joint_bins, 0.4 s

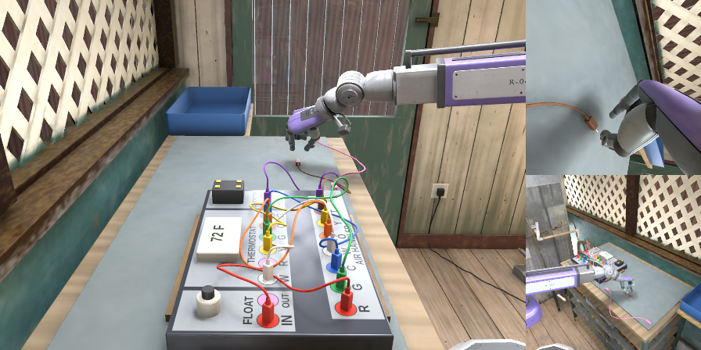R joints 20 82 69 -20 -38 -16, 669 -276 67, -2 -50 -87, 100 -5 0, 9, tips 15 28 122, 15 67 123, 6 36 87, -9 32 78, -18 32 70. Torso joints 686. Base. Camera 790 829 467, -2 -92 -40, -100 2 0

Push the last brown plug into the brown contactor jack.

122 123 128 98 131 148 24 128 128 128 128 128 128 128 128 128 128 128 128 128 128 128 128 128 128 128
